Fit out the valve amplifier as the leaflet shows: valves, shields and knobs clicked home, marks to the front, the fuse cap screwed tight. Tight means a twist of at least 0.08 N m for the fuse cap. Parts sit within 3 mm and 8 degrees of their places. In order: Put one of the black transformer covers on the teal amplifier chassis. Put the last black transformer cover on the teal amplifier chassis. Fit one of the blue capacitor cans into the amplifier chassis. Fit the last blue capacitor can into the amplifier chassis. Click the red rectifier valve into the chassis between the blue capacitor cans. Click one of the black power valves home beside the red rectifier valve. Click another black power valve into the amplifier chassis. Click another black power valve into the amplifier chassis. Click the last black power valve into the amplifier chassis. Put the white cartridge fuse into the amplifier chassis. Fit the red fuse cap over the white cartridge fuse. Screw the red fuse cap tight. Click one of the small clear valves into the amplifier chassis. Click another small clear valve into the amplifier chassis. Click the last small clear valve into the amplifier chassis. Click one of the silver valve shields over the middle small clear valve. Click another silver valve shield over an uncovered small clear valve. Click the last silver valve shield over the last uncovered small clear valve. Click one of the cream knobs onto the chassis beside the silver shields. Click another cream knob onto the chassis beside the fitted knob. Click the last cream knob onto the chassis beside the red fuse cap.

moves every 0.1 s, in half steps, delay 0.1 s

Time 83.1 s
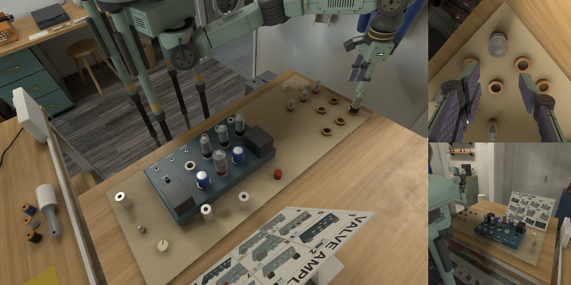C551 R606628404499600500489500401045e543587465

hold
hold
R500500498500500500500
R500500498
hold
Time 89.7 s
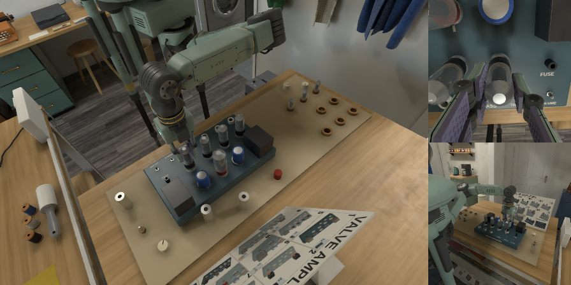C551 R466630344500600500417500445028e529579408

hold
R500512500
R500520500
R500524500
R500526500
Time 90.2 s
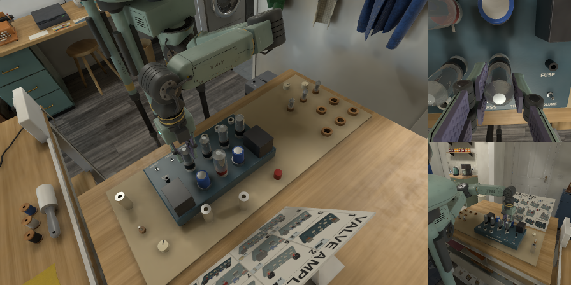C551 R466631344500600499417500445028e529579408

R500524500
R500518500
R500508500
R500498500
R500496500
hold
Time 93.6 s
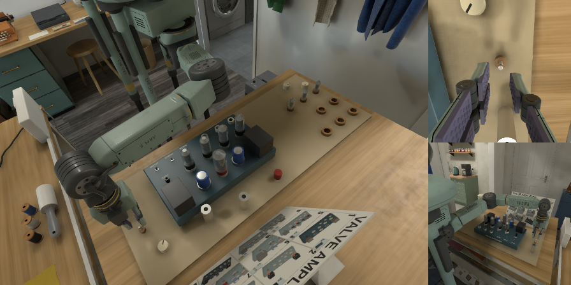C551 R431646301500600501417500445024e488589370

hold
R500518500500500500495
R500534500500500500493
R500540500
R498530500
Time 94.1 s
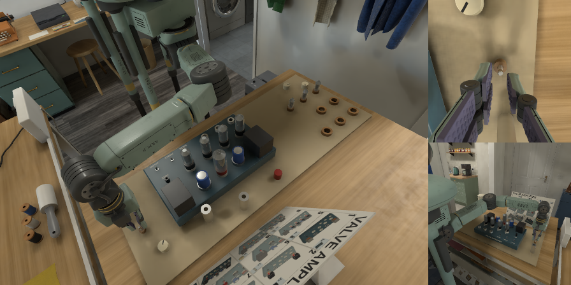C551 R430651301500600500417500445017e489591370

R498518500
R500506500
hold
R500500500500500500483
R500500500
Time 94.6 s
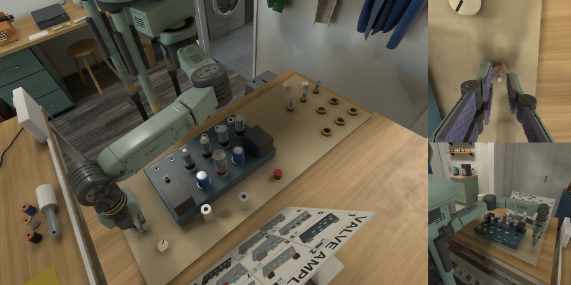C551 R430654301500600500417500445017e489593370

hold
hold
hold
hold
hold
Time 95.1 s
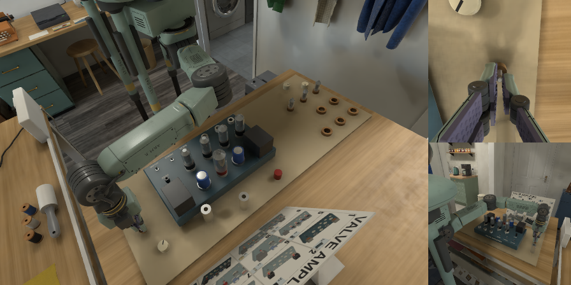C551 R430654301500600500417500445005e489593370

hold
R500474500
R502448502500498500500
R507426515500494500500
R515420531500488500500
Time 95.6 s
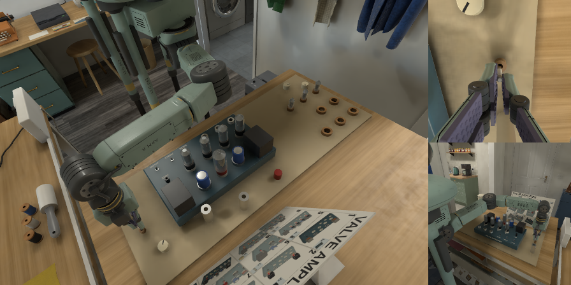C551 R431647302500600500417500444005e489591370

R531422555500478500500
R541424578502470500500e562442553
R550438593502464500500e573446564
R552452599502462500500e579476563
R550478593504464500500e575500557
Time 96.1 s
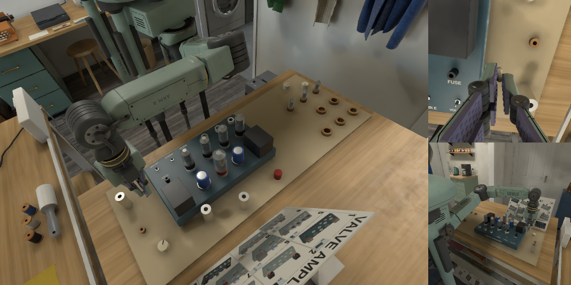C551 R440629319500600499432499426005e502578381

R543502578504470500500
R528524551504480500500
R514532527502488500500
R503524510
R500510502
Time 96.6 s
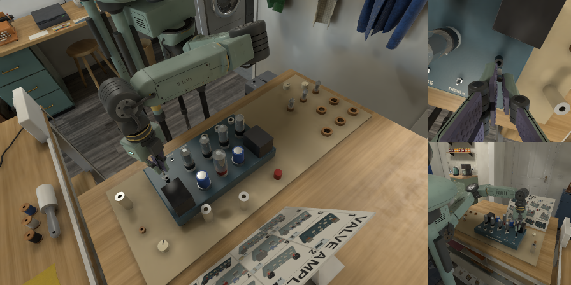C551 R448631333500600500448500414005e516578392

hold
hold
R502516500
R502530500
R500532500
R500524500
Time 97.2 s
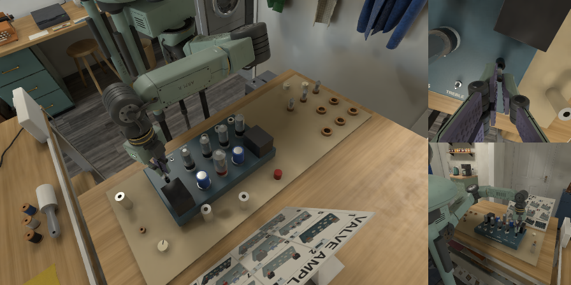C551 R448635334500600500448500414005e516580392

R500514500
R500506500
hold
hold
R500506500
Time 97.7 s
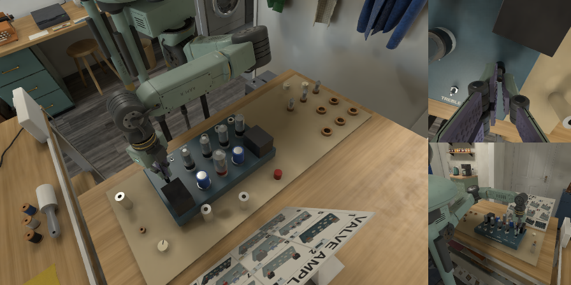C551 R448638334500600500448500414005e517582392

R500514500
R500516500
R500514500
hold
hold
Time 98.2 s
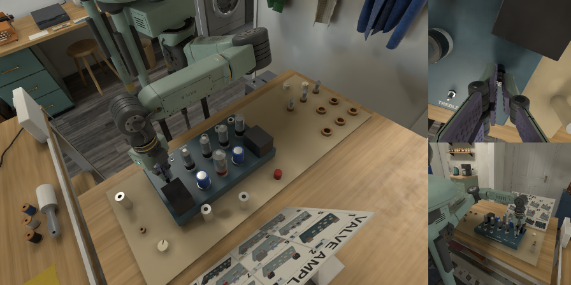C551 R448641334500600500448500414005e517583391

R500502500500500500510
hold
hold
hold
R500494500
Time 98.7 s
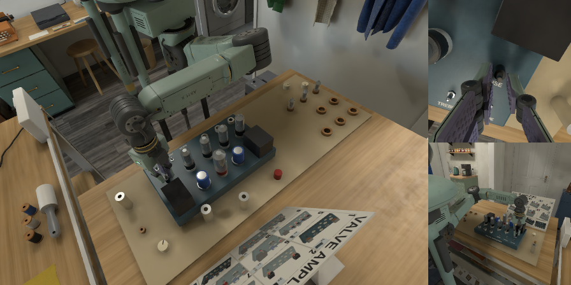C551 R448641334500600500448500414016e517583391

R502470498
R508442495500496500503
R536428479500484500500
R567432464500468500506
R600450452500452500500
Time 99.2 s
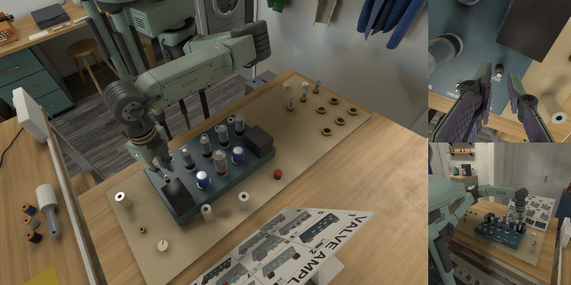C551 R452630331500600500455500411021e517579393

R619462452500444500505
R634470459500436500500
R635476469500434498505
R636496488500434498500
R634518502500434498504
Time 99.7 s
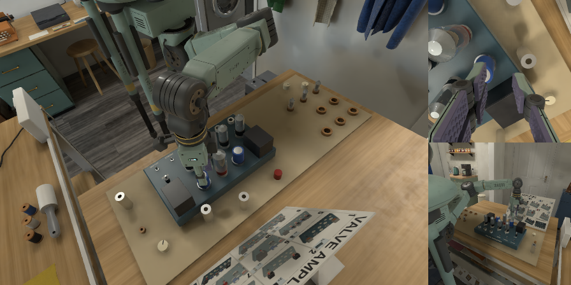C551 R484621321500600500506500400030e521575401

R635542520500434498500
R626554531500436500504
R619562544498440500500
R616562556500442498504
R603560563500448498500
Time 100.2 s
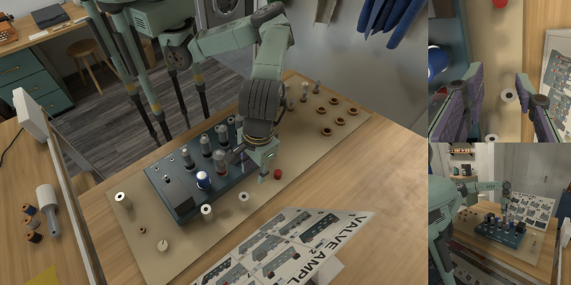C551 R517633328500600500559500419038e532579415

R589558560500454500500
R560556545500468500500
R532548525500482500500
R509528509
hold
